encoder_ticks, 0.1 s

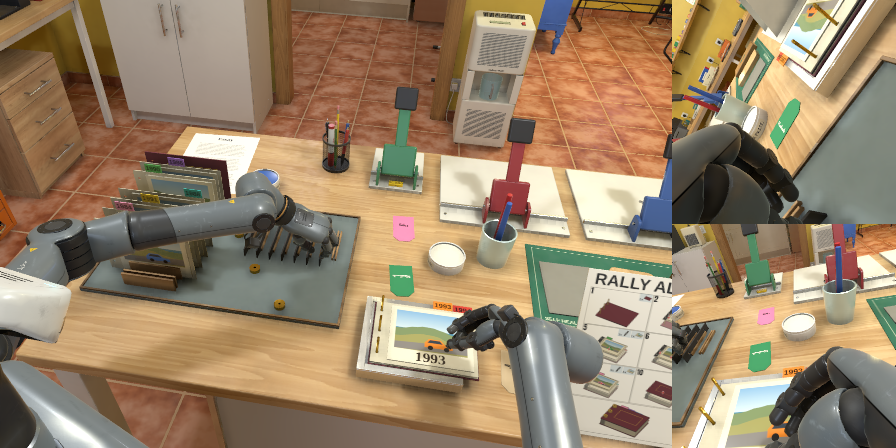R joints 33 71 -25 98 105 -59 31, 605 -250 132, -23 69 -69, 97 13 -19, 14, tips 17 32 123, 25 62 125, 6 62 125, -13 40 66. L joints 61 47 -59 82 78 -44 -34, 727 113 64, 35 7 -93, -35 93 -6, 13, tips 16 -32 123, 25 -62 125, 6 -61 124, -13 -40 67. Torso joints 557. Base. Camera 12 -329 870, 66 37 -65, 50 -86 3
2419,2853,1767,3161,3240,1382,2401,14,17,32,123,25,62,125,6,62,125,-13,40,66,2747,2587,1381,2979,2938,1544,1665,13,16,-32,123,25,-62,125,6,-61,124,-13,-40,67,557,0,0,2048

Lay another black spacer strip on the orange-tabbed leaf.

2441,2827,1758,3161,3217,1376,2322,14,17,31,123,25,62,124,6,61,125,-13,41,66,2747,2587,1381,2979,2938,1544,1664,13,17,-33,123,25,-62,125,6,-61,124,-13,-40,67,557,0,0,2048
